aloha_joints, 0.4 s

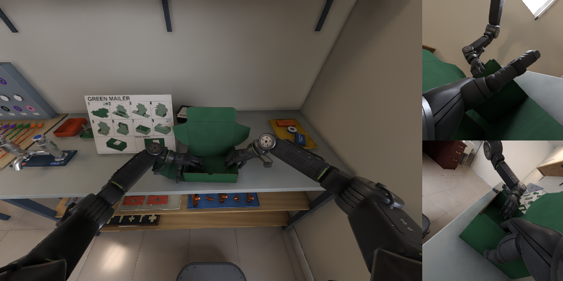R joints 52 41 -65 84 98 -60 -59, 513 -118 34, 1 9 -100, 6 99 9, 33, tips 13 32 105, 17 76 105, 3 78 105, -10 75 102, -23 69 91. L joints 38 28 -43 66 108 -69 -87, 520 86 7, 0 -45 -89, 3 89 -45, 62, tips 103 -15 37, 18 -89 104, 4 -90 105, -10 -90 102, -24 -87 86. Torso joints 781. Base. Head 0 45. Camera 134 0 594, 71 0 -71, 0 -100 0
[0.665, 0.490, -0.758, 1.152, 1.888, -1.211, -1.526, 0.77, 0.103, -0.015, 0.037, 0.018, -0.089, 0.104, 0.004, -0.090, 0.105, -0.010, -0.090, 0.102, -0.024, -0.087, 0.086, 0.905, 0.710, -1.131, 1.474, 1.702, -1.045, -1.037, 0.41, 0.013, 0.032, 0.105, 0.017, 0.076, 0.105, 0.003, 0.078, 0.105, -0.010, 0.075, 0.102, -0.023, 0.069, 0.091, 0.781, 0.000, 0.000, 0.000, -0.005, 0.783]

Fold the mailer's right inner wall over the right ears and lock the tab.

[0.658, 0.482, -0.754, 1.133, 1.895, -1.214, -1.546, 0.78, 0.104, -0.015, 0.037, 0.018, -0.089, 0.104, 0.004, -0.090, 0.105, -0.010, -0.090, 0.102, -0.024, -0.088, 0.086, 0.908, 0.707, -1.131, 1.472, 1.700, -1.045, -1.029, 0.02, 0.016, 0.057, 0.091, 0.017, 0.060, 0.105, 0.003, 0.068, 0.105, -0.010, 0.071, 0.102, -0.023, 0.073, 0.092, 0.781, 0.000, 0.000, 0.000, -0.005, 0.783]
